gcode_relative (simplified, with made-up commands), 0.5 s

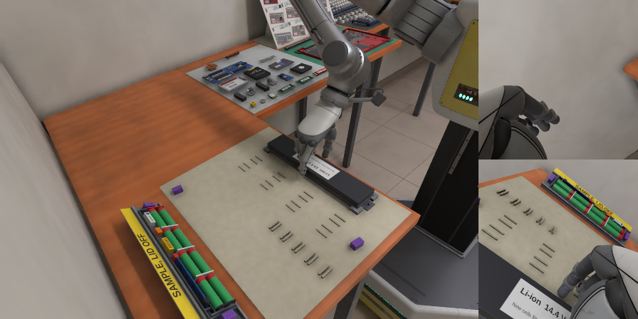R 486 -207 31, -1 0 -100, 100 -1 -1, 46, tips 12 8 134, 17 93 135, 6 47 80, -10 43 71. L 624 299 306, 0 0 -100, -100 0 0, 104, tips 9 10 133, 25 -112 135, 6 -113 135, -11 -113 131. Base. Camera 930 140 530, -41 -64 -65, -79 61 -10

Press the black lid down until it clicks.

T1 G91 G1 X-0.7 Y0.5 Z13.9 A0.1 B-0.6 C0.6 S32.3
T1 M100 (thumb) 1.8 9.3 0.0
T1 M100 (index) -0.5 -10.3 0.0
